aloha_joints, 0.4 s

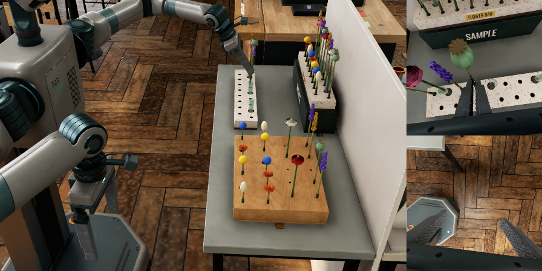R joints 104 83 -83 133 -74 104 -128, 378 -422 187, 0 0 -100, 0 -100 0, 128. L joints 80 79 -78 108 70 -66 38, 633 533 110, 52 5 -85, 9 -100 0, 6. Torso joints 585. Base. Camera 715 -1048 926, -14 80 -58, 99 16 -1
[1.389, 1.374, -1.364, 1.880, 1.215, -1.153, 0.659, 0.05, 1.809, 1.447, -1.446, 2.325, -1.297, 1.810, -2.226, 1.00, 0.585, 0.000, 0.000, 0.000]

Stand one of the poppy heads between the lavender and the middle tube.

[1.387, 1.371, -1.365, 1.884, 1.210, -1.154, 0.667, 0.06, 1.809, 1.447, -1.446, 2.325, -1.297, 1.810, -2.226, 1.00, 0.585, 0.000, 0.000, 0.000]
